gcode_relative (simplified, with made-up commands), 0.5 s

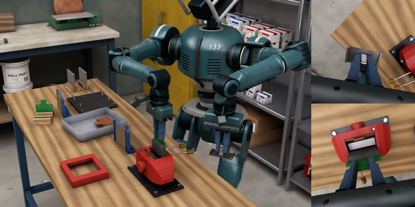R 501 27 176, 0 0 -100, -51 -86 0, 25. L 540 281 211, 0 0 -100, 9 -100 0, 13. Base. Camera 1665 719 865, -79 -48 -39, -52 86 0

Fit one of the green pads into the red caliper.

T1 G91 G1 X-2.0 Y1.1 Z-11.9 A0.0 B0.0 C0.0 S0.2
T2 G91 G1 X0.0 Y0.0 Z0.0 A0.0 B0.0 C0.0 S0.0
